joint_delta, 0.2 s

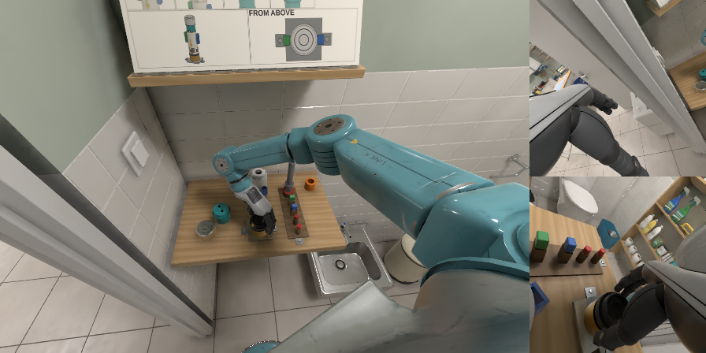R joints 83 18 -109 62 107 -97 -154, 438 -191 57, -1 0 -100, -96 -29 1, 68, tips 15 5 125, 21 89 126, 4 88 126. L joints 133 72 -60 131 111 -113 63, 284 293 508, 0 0 -100, -100 0 0, 96, tips 15 12 123, 21 -106 124, 4 -106 125. Torso joints 346. Base. Head -28 45. Camera 126 -38 604, 62 -33 -71, -47 -88 0

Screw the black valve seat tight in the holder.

R500504502505501505514489t500504500i500491500m500495500 B500500500 E500500
